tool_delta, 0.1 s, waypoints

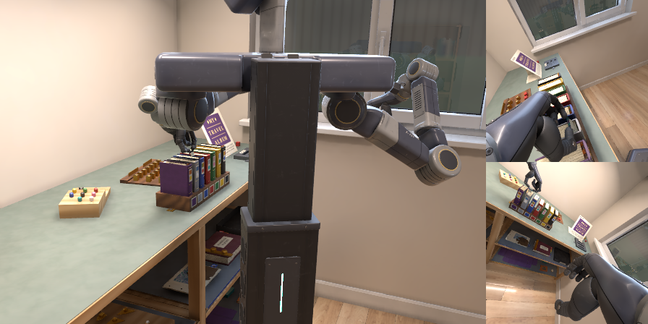R 436 300 1460, -2 99 14, -72 -11 68, 50, tips 15 14 124, 21 79 125, 4 79 125, -13 80 122, -27 82 109. L -171 402 1505, 32 94 -12, -34 0 -94, 10, tips 17 -29 107, 18 -63 108, 7 -44 63, -10 -42 56, -22 -41 51. Base. Camera 590, 0 28 96, 100 -2 0

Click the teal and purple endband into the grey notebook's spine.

R500500500500500499501t500500500i500501500m500500500r500500500l500500500 L497500512499501503490t500495497i501507498m500500500r501501500l501501501 B500500500
